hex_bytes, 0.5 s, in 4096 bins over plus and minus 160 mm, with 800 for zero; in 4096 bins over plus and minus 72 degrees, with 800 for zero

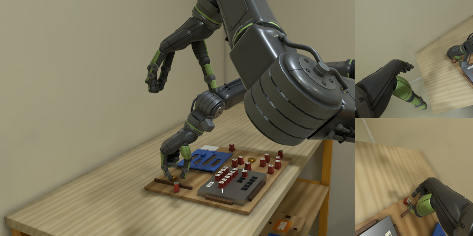R -26 449 986, 0 100 1, -100 0 -5, 11, tips 14 29 124, 15 65 125, 6 44 74, -10 40 65, -21 39 59. L 8 147 743, 0 100 0, 91 0 -41, 96, tips 15 12 123, 21 -106 124, 4 -106 125, -13 -107 122, -28 -104 102. Base. Camera 515, -1 27 96, 100 5 0

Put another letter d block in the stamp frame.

80280182B8087FE7FCE378008008008008008008008008008008008008008008008048027FF800800800000800800800800800800800800800800800800800800800800800800
